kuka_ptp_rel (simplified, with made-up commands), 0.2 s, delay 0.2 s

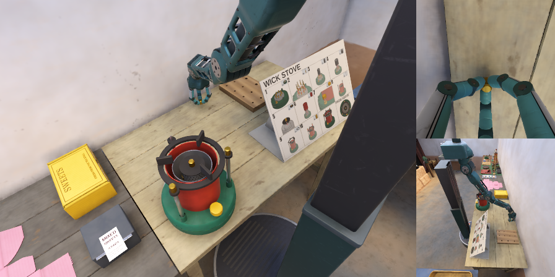R joints 20 29 41 -24 -28 -148, 563 -201 33, 8 -6 -100, -81 57 -10, 8, tips 0 -10 152, 11 6 153, -12 7 153. Torso joints 822. Base. Camera -116 385 707, 52 -46 -72, -73 -68 -9

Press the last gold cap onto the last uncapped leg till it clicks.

PTP_REL {A1 -1.73, A2 -6.58, A3 16.71, A4 5.13, A5 -10.34, A6 -6.46}
GRIP(57.0)
SET_thumb({thumb_x 0.0, thumb_y -0.4, thumb_z 1.2})
SET_index({index_x -0.3, index_y 0.3, index_z 1.1})
